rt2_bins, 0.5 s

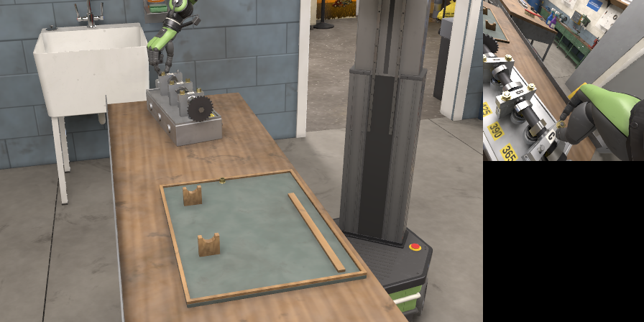R 372 -664 1018, 1 0 -100, 93 -37 1, 8, tips 13 30 124, 16 63 125, 7 44 73, -10 40 64. Base. Camera 1962 348 1562, -82 -37 -43, -41 91 -1

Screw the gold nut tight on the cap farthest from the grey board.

0 128 128 126 128 128 128 237 129 130 128 128 126 128 128 128 129 128 128 128 128 128 128
